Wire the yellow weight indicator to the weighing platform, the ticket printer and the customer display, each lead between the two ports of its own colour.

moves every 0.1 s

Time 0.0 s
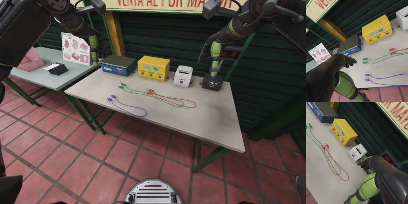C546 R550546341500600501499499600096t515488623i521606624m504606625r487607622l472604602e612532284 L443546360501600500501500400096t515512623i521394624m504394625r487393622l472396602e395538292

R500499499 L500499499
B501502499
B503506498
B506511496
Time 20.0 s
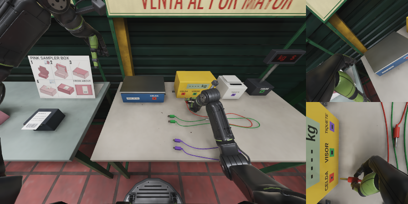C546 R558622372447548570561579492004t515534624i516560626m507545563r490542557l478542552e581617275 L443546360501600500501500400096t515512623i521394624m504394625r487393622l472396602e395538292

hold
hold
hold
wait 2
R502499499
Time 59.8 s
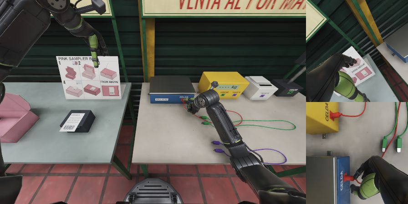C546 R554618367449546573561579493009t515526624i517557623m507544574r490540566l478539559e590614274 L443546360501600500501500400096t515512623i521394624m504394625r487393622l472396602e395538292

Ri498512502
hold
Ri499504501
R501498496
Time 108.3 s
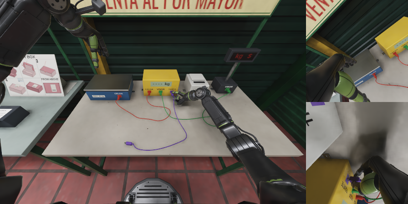C546 R537623393429506570499600491001t515536624i516559626m506545562r490542556l478542551e588603287 L443546360501600500501500400096t515512623i521394624m504394625r487393622l472396602e395538292

L500499499
hold
hold
R500497502499501500500t504518494i503482493m500500501r500501500
R500496504t504521492i503479491
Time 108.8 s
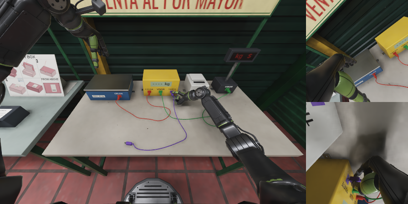C546 R537623393429507570499599490000t515537624i516559626m506545563r490542556l478542551e587603287 L443546360501600500501500400096t515512623i521394624m504394625r487393622l472396602e395538292

R500495505i504478491
R500495505500500500500t505521492
R499496506
R499496506
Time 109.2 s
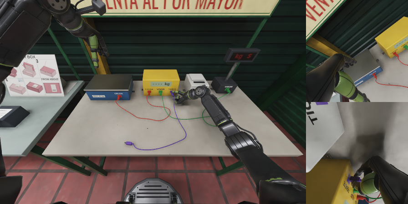C545 R537623394429508570499599489000t514537624i516559626m506545563r490543556l478542551e586602289 L443546360501600500501500400096t515512623i521394624m504394625r487393622l472396602e395538292

hold
hold
hold
R498495506501502500500t507529486i507469484
R497495508501503500500t508534482i508465480
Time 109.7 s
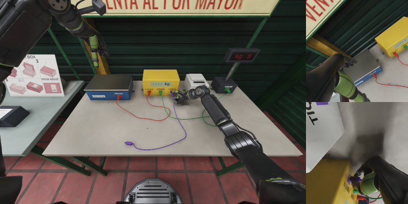C545 R537623395429508570500599488000t514538624i516559626m506545563r490543556l478542551e586602290 L443546360501600500501500400096t515512623i521394624m504394625r487393622l472396602e395538293

R497495509t508534482i508464480
R498495509
hold
Rt506533482m500500499
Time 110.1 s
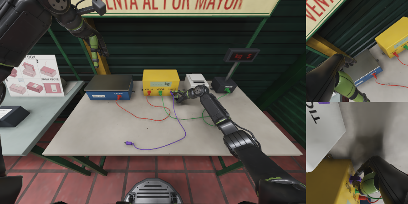C545 R537623396430508571500599488000t514539623i515560626m506545563r490543556l478542551e585601291 L443546360501600500501500400096t515512623i521394624m504394625r487393622l472396602e395538293

R499497503
R500498500
R500499498
R500500497501501500500
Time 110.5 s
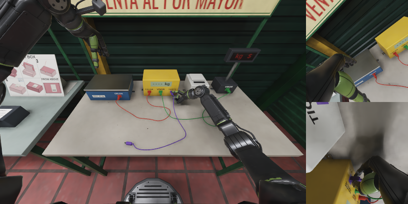C546 R537623395431508572499599489000t514539623i516560626m506545562r490543556l478542551e586602289 L443547360501600500501500400096t515512623i521394624m504394625r487393622l472396602e395538292

hold
hold
R500499499t504527488i506472487
R500498500t501509497i502490497
Rt500499500i500501500
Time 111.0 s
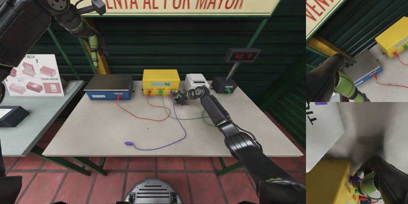C546 R537623395431507572499599489000t514538624i516560626m506545562r490543556l478542551e586603288 L443546360501600500501500400096t515512623i521394624m504394625r487393622l472396602e395538292

Rt500497500i500503500
Rt500495500i499504500
Rt501489500i500508499m500499505r500499502l500498504
R502498496m500499504r500498506l500499503
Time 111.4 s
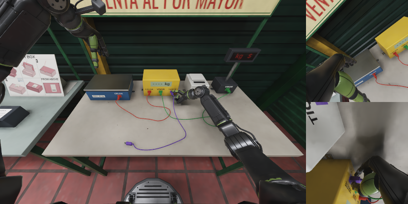C546 R537622395431507572499599489008t514532624i515565626m506545563r490543557l478541551e586602288 L443546360501600500501500400096t515512623i521394624m504394625r487393622l472396602e395538292

R505497493t501494501i500503500m500499508r500499504l501498506
R510495488m500500506l500499503
R514491484i500498500m500500506r500500502l500500503
R515484479m500499503l500500502e522498486
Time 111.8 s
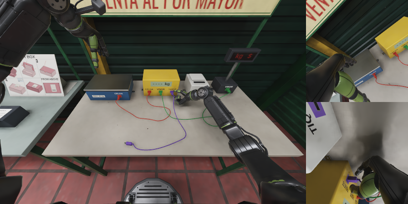C546 R541621390431507572499599489015t515526625i515568626m506544572r490541561l478540557e591603285 L443546360501600500501500400096t515512623i521394624m504394625r487393622l472396602e395538292

R513478476m500500502r500500502e524496485
R506475471503498501500m500500502r500500502l501500502
R496476467508496502500r500500502
R483482462514493503500r500500502
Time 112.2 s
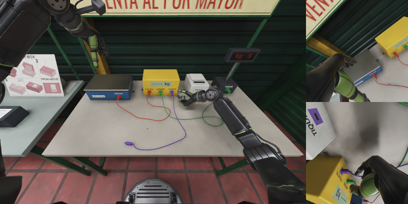C546 R543611379430503571498600495014t515526625i515567625m507543574r490541564l479540559e601603276 L443546360501600500501500400096t515512623i521394624m504394625r487393622l472396602e394538292

R471489458519491504500l500499501
R463495455523489505500r500499501
R460497454525488506500
R459499455525487504500r500499501
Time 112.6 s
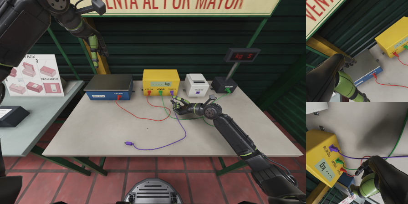C546 R529607360421478557491596525014t515526625i515567625m507543574r490540566l478539560e603612260 L443546360501600500501500400096t515512623i521394624m504394625r487393622l472396602e395538292

R461499457525488501500e497512473
R465500461522488495500
R469500465520489489500
R474500470517491483500
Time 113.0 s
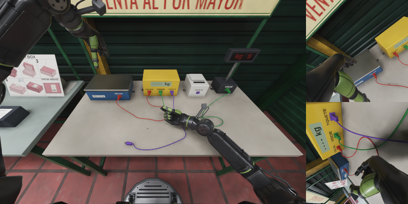C546 R513608342411469533491584554014t515526625i515567625m507543574r490540566l478539560e602616252 L443547360501600500501500400096t515512623i521394624m504394625r487393622l472396602e395538292

R477501473515492479500
R478501475515492476500
R478500475516492475500
R477500474516492475500
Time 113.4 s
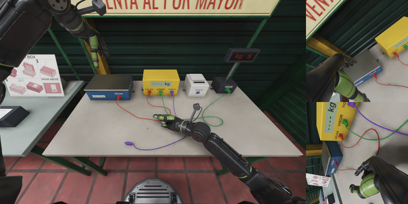C546 R504609332402492519508572569014t515526625i515567625m507543574r490540566l478539560e599617253 L443547360501600500501500400096t515512623i521394624m504394625r487393622l472396602e395538292

R476501473515492475500
R476500473515493476500
R476500474516493476500
R476500473516492475500e477506520
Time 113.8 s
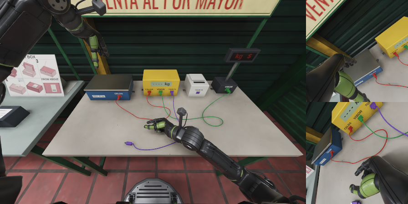C546 R493612319405529510523545587014t515526625i515567625m507543574r490540566l478539560e592621257 L443547360501600500501500400096t515512623i521394624m504394625r487393622l472396602e395538292

R475500473515492475500e473505524
R475501473515493475500e467505523
R475503473515493476500e463505520
R476508477512494480500e467505515
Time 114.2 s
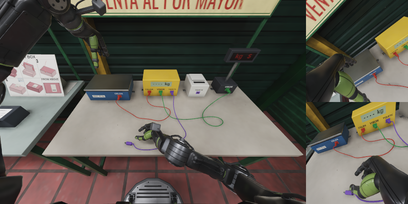C546 R482614308420559511524515596014t515526625i515567625m507543574r490540566l478539560e579623266 L443547360501600500501500400096t515512623i521394624m504394625r487393622l472396602e395538292

R478513483509495484500
R482519489506497490500
R486522494503498495500
R491519497
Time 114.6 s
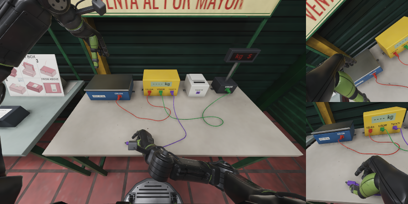C546 R475622303431571514521501598014t515526625i515567625m507543574r490540566l478539560e570625267 L443547360501600500501500400096t515512623i521394624m504394625r487393622l472396602e395538292

R495512499
R498506499500500500500
hold
hold
